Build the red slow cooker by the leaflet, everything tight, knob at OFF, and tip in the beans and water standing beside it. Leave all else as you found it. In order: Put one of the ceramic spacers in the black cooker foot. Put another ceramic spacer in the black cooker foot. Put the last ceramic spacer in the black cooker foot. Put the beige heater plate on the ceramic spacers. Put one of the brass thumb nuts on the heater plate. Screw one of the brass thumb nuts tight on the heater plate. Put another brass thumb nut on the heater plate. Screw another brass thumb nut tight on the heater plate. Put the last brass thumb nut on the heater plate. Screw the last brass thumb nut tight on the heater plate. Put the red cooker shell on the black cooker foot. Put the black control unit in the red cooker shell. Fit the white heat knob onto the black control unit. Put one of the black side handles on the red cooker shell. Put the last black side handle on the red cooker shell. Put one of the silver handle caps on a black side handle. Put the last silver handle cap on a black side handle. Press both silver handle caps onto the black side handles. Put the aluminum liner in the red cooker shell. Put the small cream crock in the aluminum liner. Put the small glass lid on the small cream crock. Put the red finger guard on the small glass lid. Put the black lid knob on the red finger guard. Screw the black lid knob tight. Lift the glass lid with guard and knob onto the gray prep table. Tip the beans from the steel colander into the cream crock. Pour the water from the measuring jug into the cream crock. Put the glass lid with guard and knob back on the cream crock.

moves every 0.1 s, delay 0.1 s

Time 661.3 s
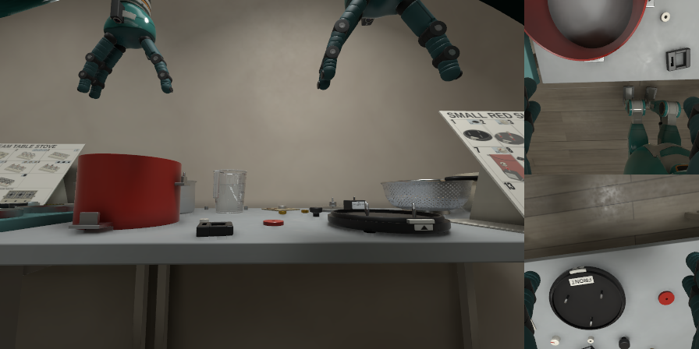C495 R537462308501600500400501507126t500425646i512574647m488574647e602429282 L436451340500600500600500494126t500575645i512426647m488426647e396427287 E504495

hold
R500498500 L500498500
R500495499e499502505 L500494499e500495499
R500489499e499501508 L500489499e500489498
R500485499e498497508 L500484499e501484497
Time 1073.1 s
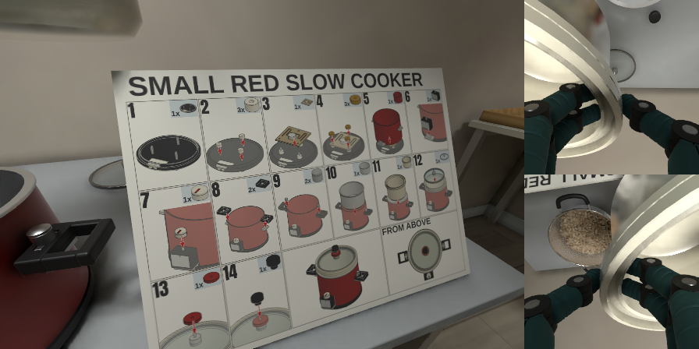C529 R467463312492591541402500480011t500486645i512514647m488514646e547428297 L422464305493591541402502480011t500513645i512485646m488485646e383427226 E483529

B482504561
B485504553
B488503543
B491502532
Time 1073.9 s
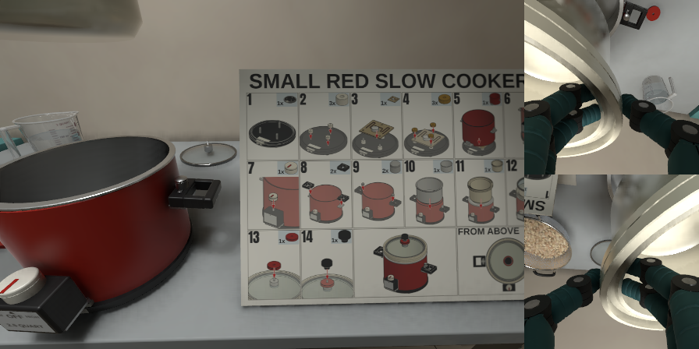C529 R467463312492591541402500480011t500486645i512514647m488514646e545428297 L422464305493591542402502480011t500513645i512485646m488485646e383427222 E483529

hold
hold
hold
R500498499500500500500 L500498499500500500500 E505500
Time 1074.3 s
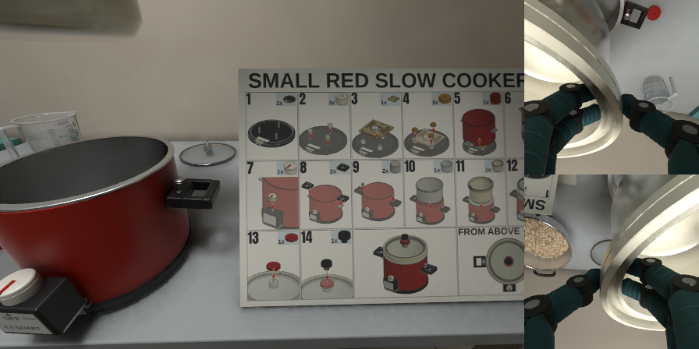C529 R467463312492591541402500480011t500486645i512514647m488514646e545428297 L422464305493591541402501480011t500513645i512485646m488485646e383427222 E483529

R501498499 L501498499 E526500
E558500
E591500
R500497499 E611500
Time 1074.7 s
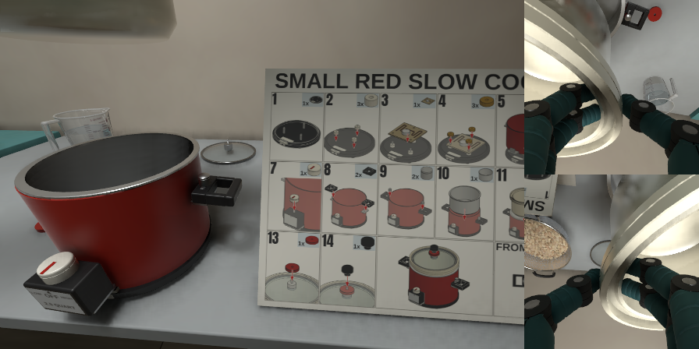C529 R479463315497591541400499494011t500486645i512514647m488514646e554429290 L433465314499591542400502493011t500513645i512485646m488485646e383427238 E491529

E611500
E592500
E559500
hold
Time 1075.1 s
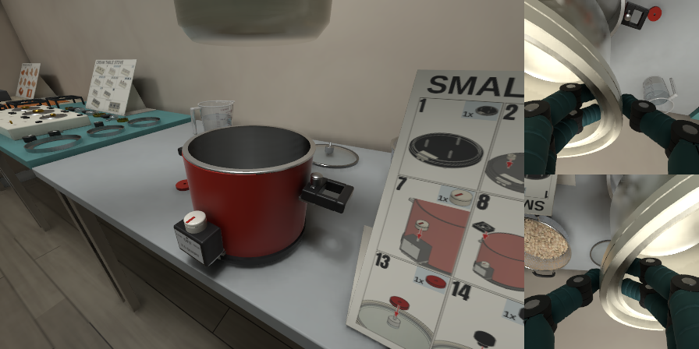C529 R522463315516591538408499540011t500486645i512514647m488514646e577429258 L480464334518591538408502539011t500514645i512485646m488485646e401427289 E518529

hold
hold
hold
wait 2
R499505498 L499505499
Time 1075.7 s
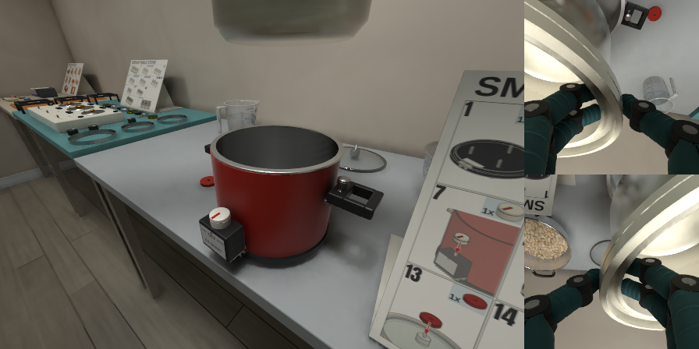C529 R525463314517591538410499543011t500486645i512514647m488514646e578429255 L485464335520591537410502543011t500514645i512485646m488486646e403427293 E520529

R499512498 L499513498
R498521498 L498521498
R498526498 L498525498
R497532498 L498531498501500501500
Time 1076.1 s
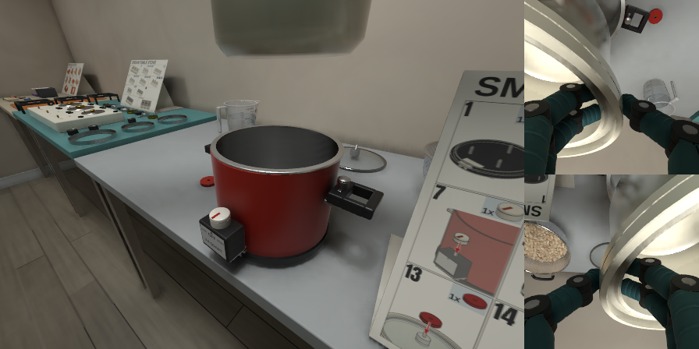C529 R525469314517591538410499543011t500486645i512514647m488514646e579431256 L484470335520591537410502543011t500514645i512485646m488486646e402429293 E520529

R497534498 L498534498
R497531498 L498532497
R497525498 L498525497
R497518498 L499517497
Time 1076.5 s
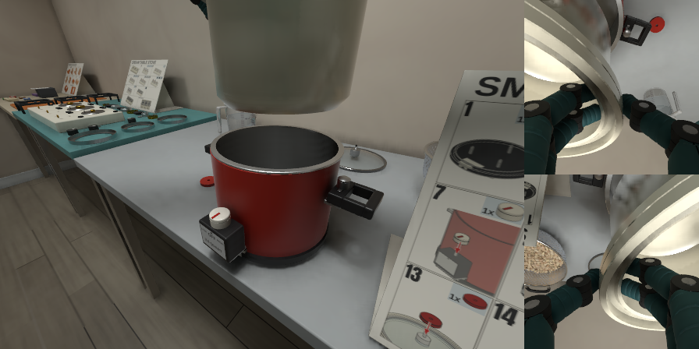C529 R524485313517591538410499543011t500486645i512513647m488514646e581440259 L483486334519591537410502543011t500514645i512485646m488486646e399435295 E520529

R498512498500500499500e499503501 L499512498
R499505498e499500500 L500506498
Re499498500
hold
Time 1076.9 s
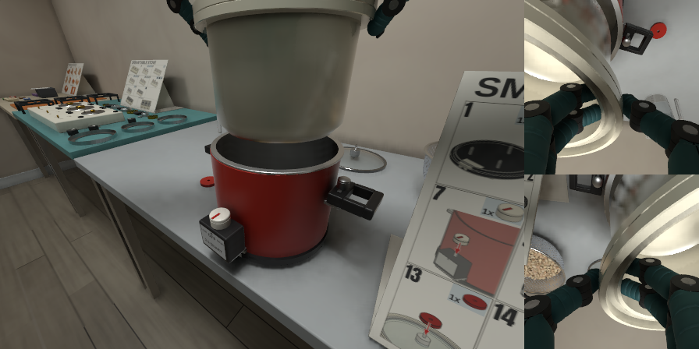C529 R523490313518591538410499543011t500485645i512513647m488513646e581442259 L483491334519591537410502543011t500514645i512485646m488486646e399437295 E520529

hold
R499503500 L500502499501501501500
R499511500501500500500 L500508499502501502500e502499501
R499514500 L500511500e504500502
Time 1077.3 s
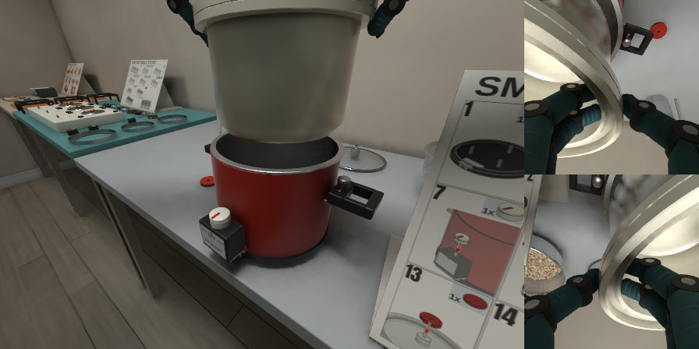C529 R523492313517591538410499544011t500485645i512513647m488513646e582443260 L483493334519591538410501543011t500514645i512485646m488486646e399437296 E520529

R500511500501499500500 L501508500502500502500
R499507499 L500506499
R499506499 L500505498
R499504499 L500504498
